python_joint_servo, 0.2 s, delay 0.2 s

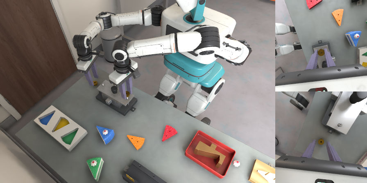R joints 86 45 -72 83 -95 105 -80, 526 -285 41, 0 0 -100, 89 46 -1, 48. L joints 128 -7 -128 63 -36 78 145, 498 -30 113, 0 0 -100, 100 9 0, 28. Torso joints 213. Camera 833 434 832, -41 -47 -78, -72 70 -5
right.servo_j([1.498, 0.779, -1.258, 1.451, -1.656, 1.828, -1.398])
right.gripper.move(0.048)
left.servo_j([2.240, -0.115, -2.235, 1.106, -0.628, 1.362, 2.536])
left.gripper.move(0.028)
torso.move(0.213)

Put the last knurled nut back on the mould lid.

right.servo_j([1.498, 0.780, -1.258, 1.452, -1.654, 1.828, -1.397])
left.servo_j([2.233, -0.113, -2.238, 1.117, -0.632, 1.347, 2.538])
left.gripper.move(0.018)
